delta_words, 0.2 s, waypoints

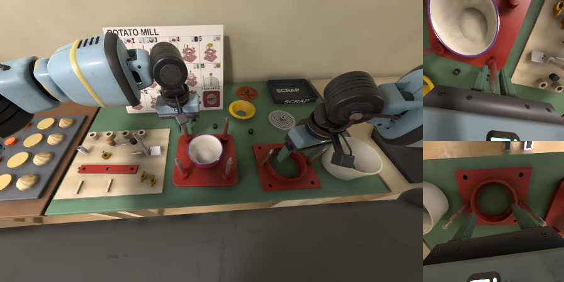R 249 376 201, 1 100 -1, -97 1 -24, 78. L -89 368 294, 1 100 0, -100 1 -7, 26. Base. Head -4 56. Camera 454, 0 83 55, 100 0 0

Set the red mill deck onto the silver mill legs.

R down 40 near 1 tipaway 1 tipleft 1 L down 1 cw 1 B500500500 E500499
